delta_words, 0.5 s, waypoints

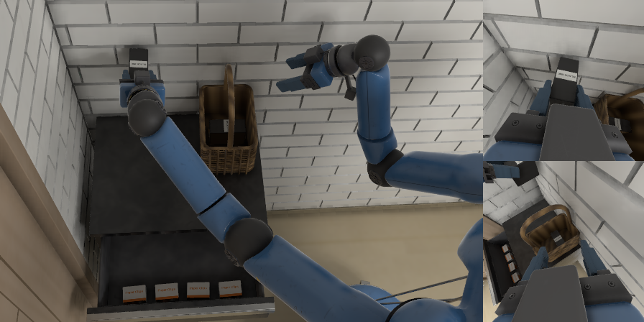R 179 1004 820, -69 68 26, 35 0 94, 65. L -174 1013 800, -21 49 85, 98 15 15, 47. Camera 2045, 6 87 50, 100 -7 0

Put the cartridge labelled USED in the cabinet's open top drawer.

R up 1 L right 6 down 72 near 135 tipaway 1 ccw 34 tipright 4 close 13
